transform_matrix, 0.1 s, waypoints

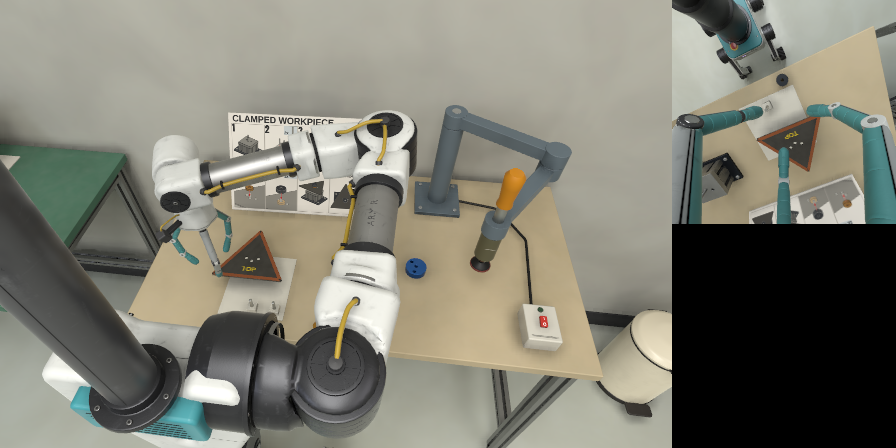R 381 127 222, 0 0 -100, 81 58 0, 66, tips 0 -38 200, 35 20 200, -35 20 200. Base. Camera -166 -232 1016, 65 9 -75, 13 -99 -1
matrix: -0.583 0.813 0.001 0.381 0.813 0.583 -0.001 0.127 -0.001 0.001 -1.000 0.222; gripper: 0.066; thumb: 0.000 -0.038 0.200; index: 0.035 0.020 0.200; middle: -0.035 0.020 0.200
base: 0.000 0.000 0.000

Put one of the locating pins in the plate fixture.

matrix: -0.176 0.984 -0.003 0.387 0.984 0.176 0.002 0.078 0.002 -0.002 -1.000 0.122; gripper: 0.029; thumb: 0.000 -0.017 0.200; index: 0.017 0.010 0.200; middle: -0.017 0.010 0.200
base: -0.001 0.000 0.000
